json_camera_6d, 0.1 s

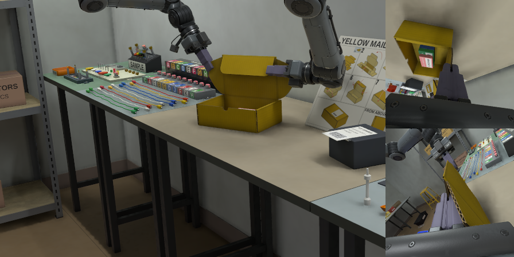R 248 -183 1822, -78 -11 62, 59 22 78, 2. L 60 -214 1998, 50 86 -12, 63 -26 74, 2. Base. Camera 1327, -7 -96 -27
{"right": {"position": [0.248, -0.183, 1.822], "rotation": [0.220, -0.970, 0.102, 0.587, 0.216, 0.780], "gripper": 0.002}, "left": {"position": [0.060, -0.214, 1.998], "rotation": [-0.602, 0.440, 0.666, 0.625, -0.260, 0.736], "gripper": 0.002}, "base": [0.000, 0.000, 0.000]}

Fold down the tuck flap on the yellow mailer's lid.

{"right": {"position": [0.244, -0.186, 1.817], "rotation": [0.307, -0.926, 0.217, 0.546, 0.359, 0.757], "gripper": 0.000}, "left": {"position": [0.061, -0.214, 1.998], "rotation": [-0.607, 0.437, 0.664, 0.625, -0.254, 0.738], "gripper": 0.000}, "base": [0.000, 0.000, 0.000]}
